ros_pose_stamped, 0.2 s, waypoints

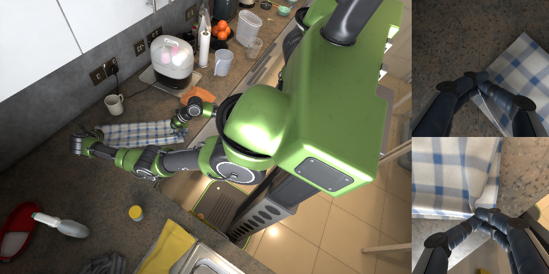R 443 -15 958, 5 0 -100, -64 -77 -3, 0, tips 0 -6 144, 12 1 145, -12 4 147. L 766 275 957, 50 0 -86, -8 -100 -4, 0, tips 0 5 143, 12 4 145, -12 -4 147. Base. Camera 63 467 1903, 23 -49 -84, -84 -53 9
right_pose: {position: {x: 0.4433, y: -0.0148, z: 0.9575}, orientation: {x: -0.939, y: 0.342, z: -0.024, w: 0.008}}
right_gripper: {position: 0.0000}
right_thumb: {thumb_x: 0.0000, thumb_y: -0.0060, thumb_z: 0.1440}
right_index: {index_x: 0.0115, index_y: 0.0008, index_z: 0.1452}
right_middle: {middle_x: -0.0115, middle_y: 0.0040, middle_z: 0.1469}
left_pose: {position: {x: 0.7664, y: 0.2746, z: 0.9570}, orientation: {x: -0.964, y: 0.044, z: -0.261, w: 0.011}}
left_gripper: {position: 0.0000}
left_thumb: {thumb_x: 0.0000, thumb_y: 0.0046, thumb_z: 0.1434}
left_index: {index_x: 0.0115, index_y: 0.0038, index_z: 0.1447}
left_middle: {middle_x: -0.0115, middle_y: -0.0042, middle_z: 0.1472}
base: {forward: 0.0000, left: 0.0000, turn_left: 0.000}

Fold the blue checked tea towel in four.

right_pose: {position: {x: 0.4355, y: -0.0083, z: 0.9439}, orientation: {x: -0.935, y: 0.355, z: -0.011, w: 0.004}}
right_gripper: {position: 0.0001}
right_thumb: {thumb_x: 0.0000, thumb_y: 0.0198, thumb_z: 0.1275}
right_index: {index_x: 0.0115, index_y: -0.0180, index_z: 0.1337}
right_middle: {middle_x: -0.0115, middle_y: -0.0198, middle_z: 0.1330}
left_pose: {position: {x: 0.7603, y: 0.2810, z: 0.9455}, orientation: {x: -0.968, y: 0.044, z: -0.246, w: 0.009}}
left_thumb: {thumb_x: 0.0000, thumb_y: -0.0206, thumb_z: 0.1275}
left_index: {index_x: 0.0115, index_y: 0.0217, index_z: 0.1331}
left_middle: {middle_x: -0.0115, middle_y: 0.0198, middle_z: 0.1337}
base: {forward: -0.0002, left: 0.0000, turn_left: 0.000}
